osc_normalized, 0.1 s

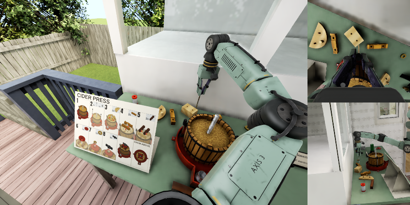R 825 -20 992, 1 0 -100, 37 -93 1, 13. Base. Head 22 40. Camera 235 32 1350, 71 29 -64, 38 -93 0

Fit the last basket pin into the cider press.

[-0.044, -0.068, 0.039, 0.000, 0.009, 0.124, 0.89, 0.000, 0.000, 0.000, 0.000, 0.000]
